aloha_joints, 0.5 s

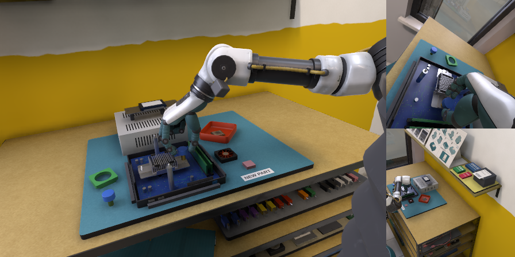R joints -6 35 107 39 -61 -9, 417 -357 70, 0 -1 -100, 95 30 0, 28, tips 15 25 124, 24 68 125, 6 69 125, -10 40 66, -21 39 59. Torso joints 455. Base. Camera 234 118 356, 28 -86 -42, -96 -27 -7
[-0.113, 0.609, 1.875, 0.685, -1.068, -0.151, 0.30, 0.015, 0.025, 0.124, 0.024, 0.068, 0.125, 0.006, 0.069, 0.125, -0.010, 0.040, 0.066, -0.021, 0.039, 0.059, 0.455, 0.000, 0.000, 0.000]

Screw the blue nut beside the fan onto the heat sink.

[0.228, 0.630, 1.505, 1.239, -1.581, -1.290, 0.31, 0.015, 0.025, 0.124, 0.024, 0.069, 0.125, 0.007, 0.070, 0.125, -0.010, 0.040, 0.066, -0.021, 0.039, 0.059, 0.455, 0.000, 0.000, 0.000]
